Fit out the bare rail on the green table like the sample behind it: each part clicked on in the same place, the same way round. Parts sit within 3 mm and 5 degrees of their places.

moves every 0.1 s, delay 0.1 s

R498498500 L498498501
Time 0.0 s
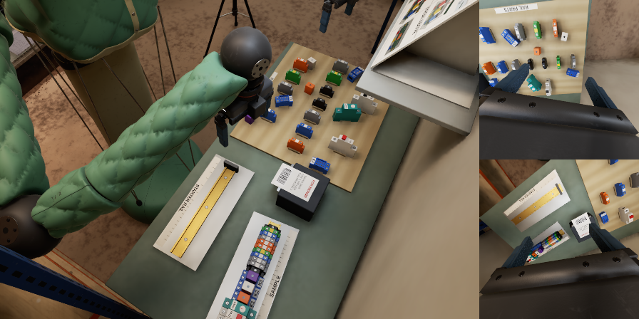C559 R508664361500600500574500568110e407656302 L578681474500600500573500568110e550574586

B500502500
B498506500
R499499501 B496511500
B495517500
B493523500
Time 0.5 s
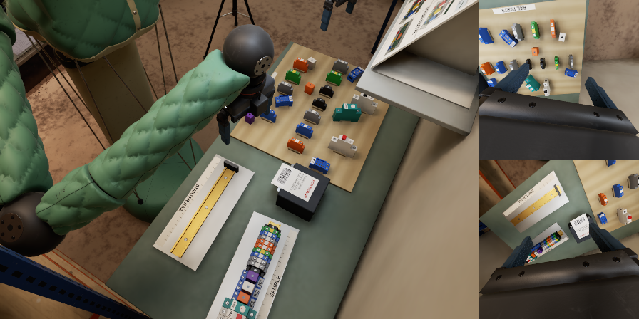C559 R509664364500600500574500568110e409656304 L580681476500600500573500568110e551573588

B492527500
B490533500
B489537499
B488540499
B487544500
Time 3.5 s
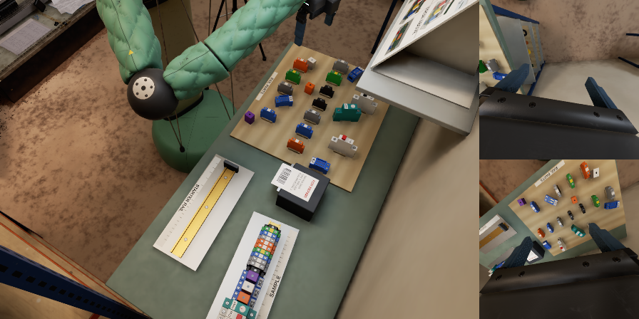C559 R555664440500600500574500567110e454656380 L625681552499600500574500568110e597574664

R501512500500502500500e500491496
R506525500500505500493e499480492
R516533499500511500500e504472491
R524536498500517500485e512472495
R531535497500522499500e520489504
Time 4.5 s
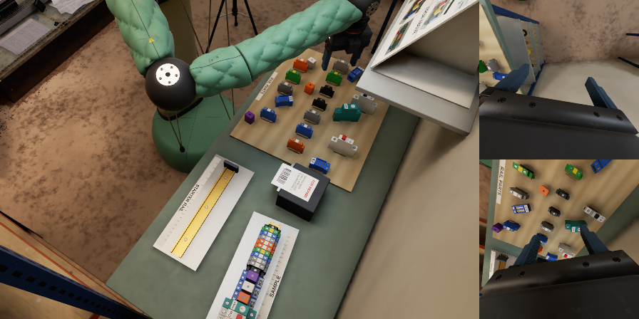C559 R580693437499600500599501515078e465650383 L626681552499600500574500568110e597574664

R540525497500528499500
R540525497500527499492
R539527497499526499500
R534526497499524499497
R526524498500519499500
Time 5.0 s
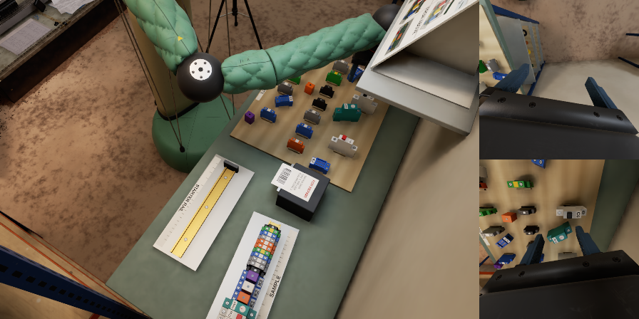C559 R602707435500600500594500467059e480657395 L626681552500600500574500568110e597573664

R518520499500513499500e519513522
R508510499500507499500
hold
R499498500
hold
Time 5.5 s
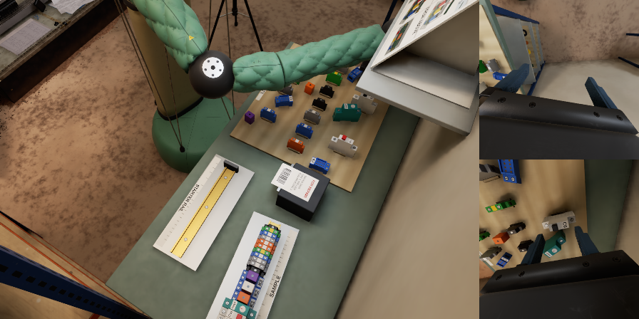C559 R609715435500600500587500451059e486662402 L625681552500600500574500568110e597573664

hold
hold
R498497501
hold
hold
hold
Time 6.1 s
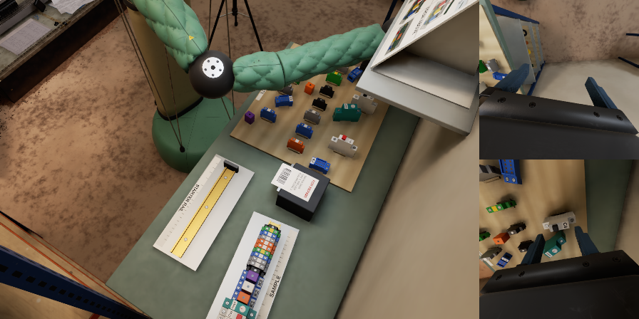C559 R609714435500600500587500451059e486662402 L626681552499600500574500568110e597573664

R498507500
R499516500
R499521500499500500500
R499521500
R498518500
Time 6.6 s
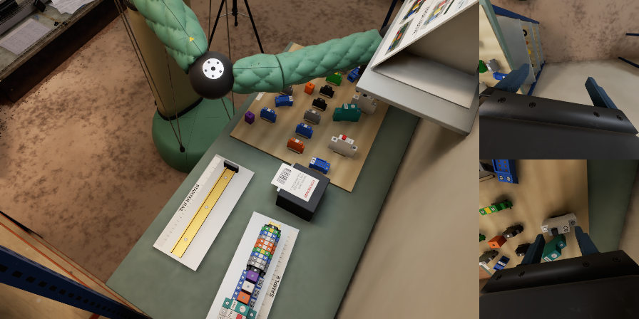C559 R609720435500600500587500452059e486664403 L625681552500600500574500568110e597573664

R498512500500500500500
R498505500
R499501500
hold
R498499500500500500477
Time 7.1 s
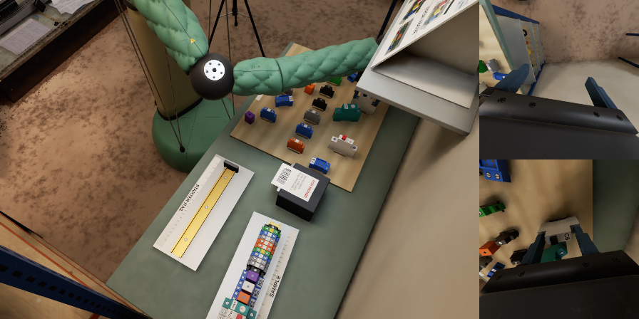C559 R609727435500600499587500451059e486666404 L625681552500600500574500568110e597573664

R498498500
hold
hold
hold
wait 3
R499488500
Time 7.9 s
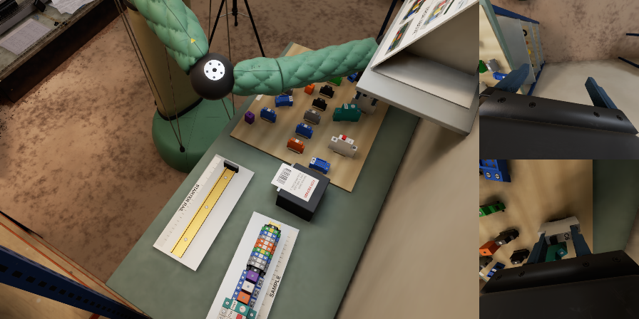C559 R609727435500600500587500451044e486666404 L625681552499600500574500568110e597573664

R498476500
R495463498e504488497
R489457496e500487493
R478457490e491487486
R468464484e481490481
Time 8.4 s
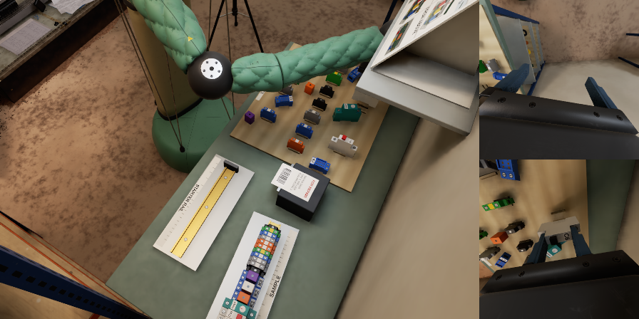C559 R607714434500600499587500451044e484661400 L626681552499600500574500568110e597573664

R460473478
R455482476
R453490475
R453496475
R452500475
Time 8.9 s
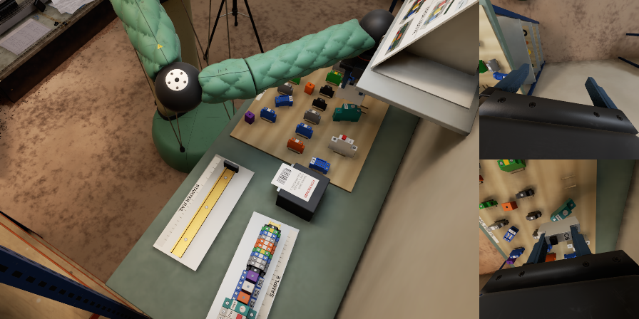C559 R587701423500600499587499452044e465658387 L625681552500600500574500568110e597573664

R453502475e459505485
R452503474e457505487
R452504475
R453504475500499500500
R452504474
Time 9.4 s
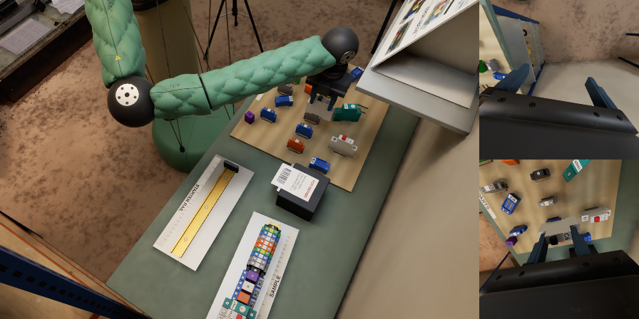C559 R560703407500600499588500452044e434658376 L625681552500600500574500568110e597573664

R453504475
R452504475
R452504475
R452503474
R452504475
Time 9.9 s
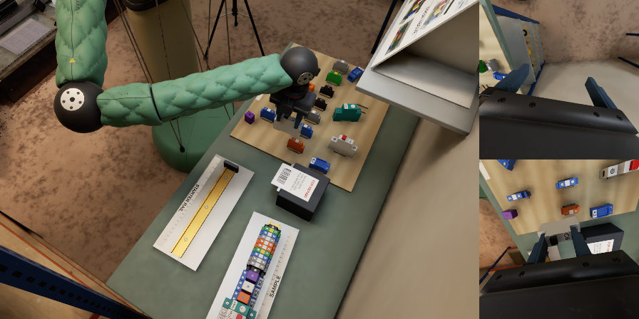C559 R537706395500600499588499452044e412656372 L625681552500600500574500568110e597573664

R452505475
R453505475
R453505475
R455506476
R458507477
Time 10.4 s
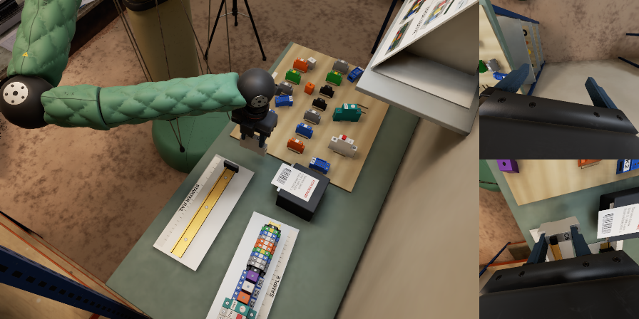C559 R512709381500600499588500452044e386651372 L625681552500600500574500568110e597573664

R465509481
R474510487
R486507493
R495502498
hold
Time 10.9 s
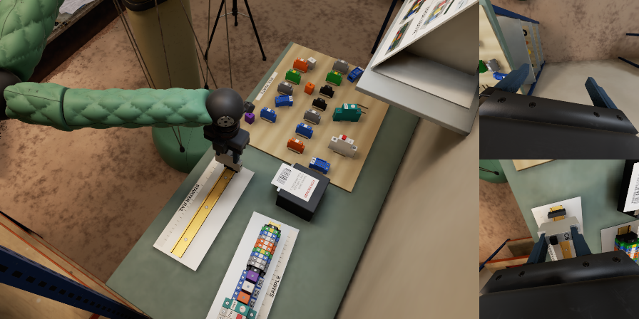C559 R497714372500600500588500452044e371648374 L625681552500600500574500568110e597574664

hold
R498509501
R497520501
R497524501
R499520501
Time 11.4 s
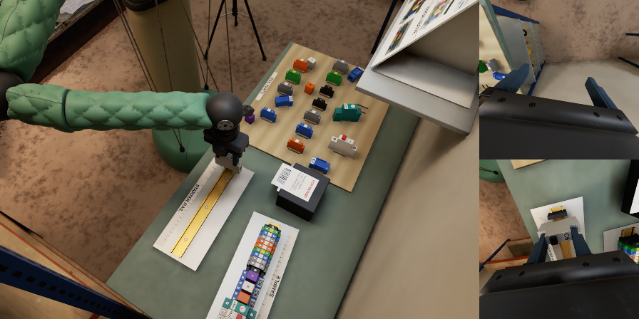C559 R496720372500600500588500452044e371651375 L625681552500600500574500568110e597574664

R500515501
R499511501
R499511501
R499513500
R498516500
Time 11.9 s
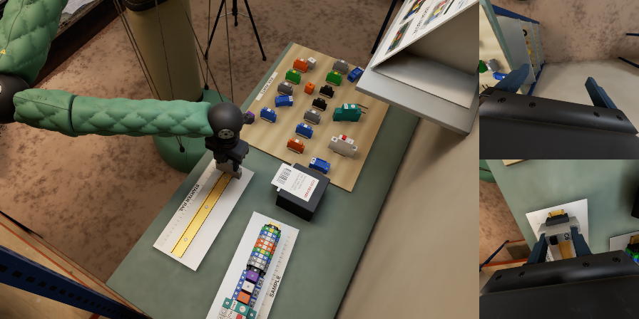C559 R497727372500600500588500452044e372653376 L625681552500600500574500568110e597574664

R498517500
R498508500
R498499500
R498496500
hold
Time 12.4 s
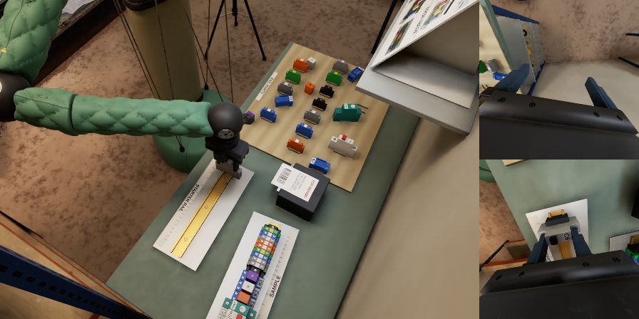C559 R497727372500600500588500452044e372653376 L626681552499600500574500568110e598576664

hold
L497497503
R499496500500500500510
R499496500500500500507
hold
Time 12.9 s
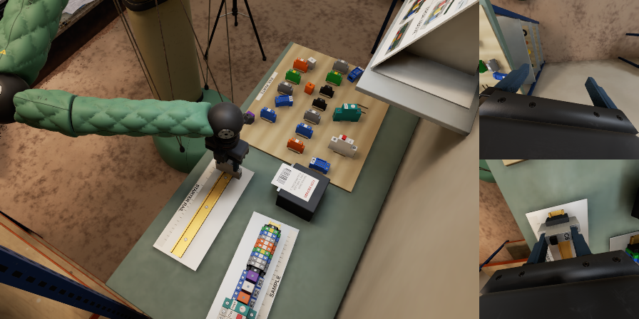C559 R497726372500600500588500452050e371653376 L625681552500600500574500568110e597573664

hold
R499497501
R500484501
R502468501
R510457502
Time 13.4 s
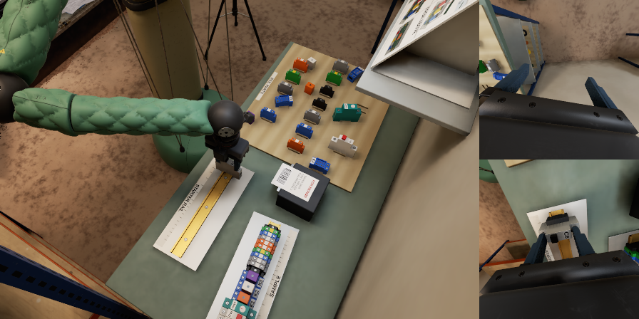C559 R497723373500600500588500452051e371652375 L625681552500600500574500568110e597574664

R520458505
R536471508
R547489510500500500503
R553498512
R552499512
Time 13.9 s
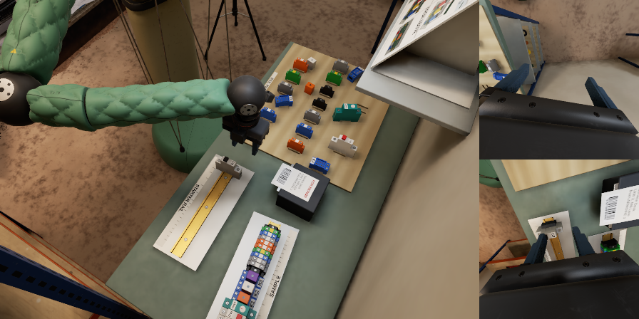C559 R512707376500600500588500452051e386651372 L625681552500600500574500568110e597574664

R552499512
R551499512
R551498512
R552499512500501499503
R552499511
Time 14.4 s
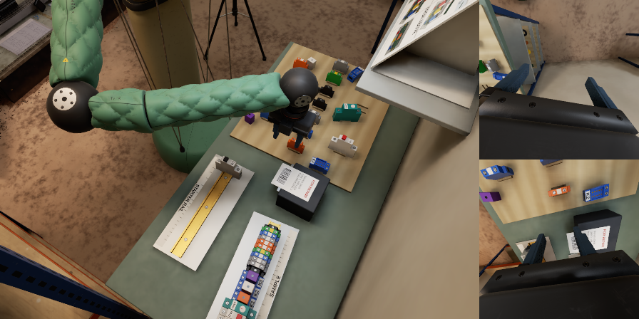C559 R544707383499600500588500452057e420657373 L625681552500600500574500568110e597573664

R554498512
R552499512
R552499512
R549501511
R545504510
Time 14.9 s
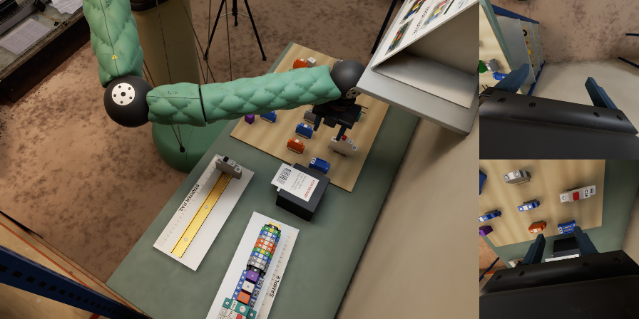C559 R570708389500600500587500451057e444657378 L626681552499600500574500568110e597573664

R532512507
R519518504
R506514502
hold
hold
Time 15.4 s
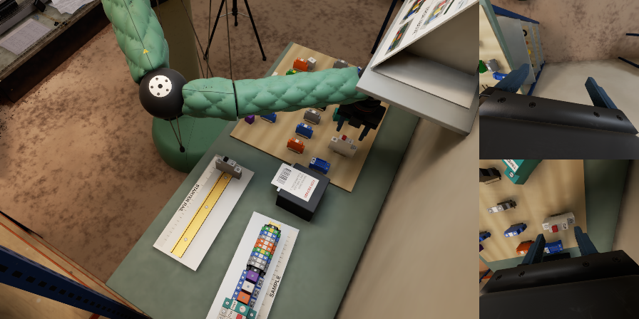C559 R586714393500600500587500451057e459659384 L625681552499600500574500568110e597573664

hold
hold
R499499500
hold
R498499499
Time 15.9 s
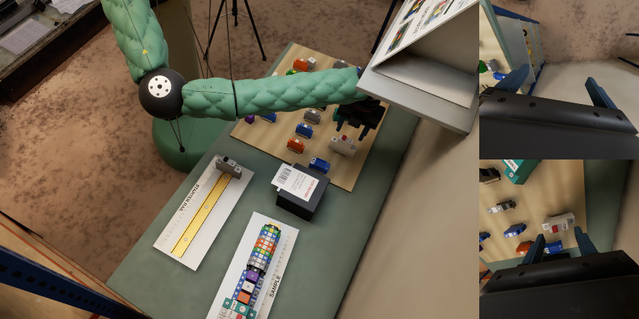C559 R586714393500600500587500452057e459659384 L625681552500600500574500568110e597573664

hold
hold
hold
R498508500
R498517500
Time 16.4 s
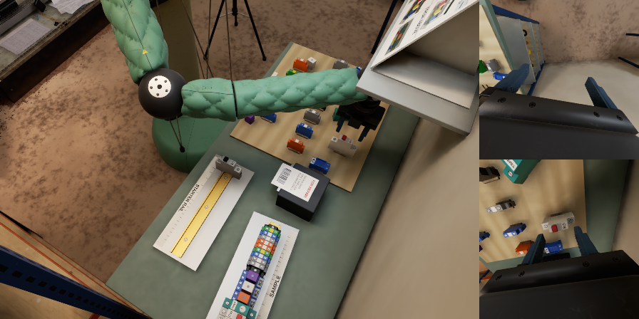C559 R586715392500600500587500452057e459659384 L625681552500600500574500568110e597573664

R498522500
R498521500
R498518501
R498513500
R498506500
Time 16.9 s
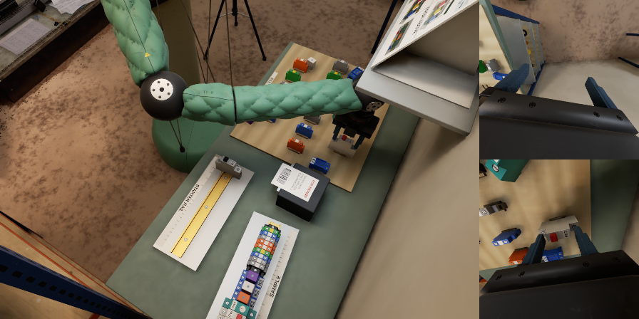C559 R586726392500600500587500451057e458663386 L625681552499600500574500568110e597573664

R498501501
hold
R498499501500500500479
hold
hold
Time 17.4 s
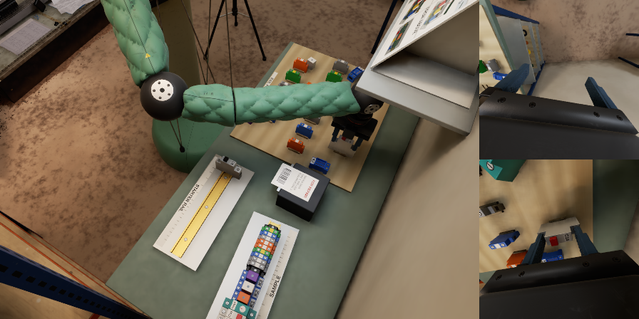C559 R585727392500600500587500451057e458664386 L625681552500600500574500568110e597573664

R499498500
hold
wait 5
R498497500
hold
hold
